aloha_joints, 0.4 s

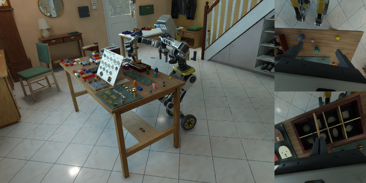R joints 111 43 -104 93 -62 102 -135, 412 -210 888, -30 -2 -96, -9 100 1, 3. L joints 132 52 -90 134 -48 95 -95, 240 160 971, 0 0 -100, 0 100 0, 110. Torso joints 253. Base. Camera 1158 1874 1609, -30 -84 -45, -92 37 -8
[2.302, 0.904, -1.565, 2.345, -0.840, 1.659, -1.664, 1.00, 1.934, 0.744, -1.816, 1.628, -1.089, 1.773, -2.361, 0.02, 0.253, 0.000, 0.000, 0.000]

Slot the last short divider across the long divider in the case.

[2.303, 0.904, -1.566, 2.345, -0.840, 1.659, -1.664, 1.00, 1.938, 0.790, -1.814, 1.662, -1.126, 1.814, -2.468, 0.00, 0.253, 0.000, 0.000, 0.000]
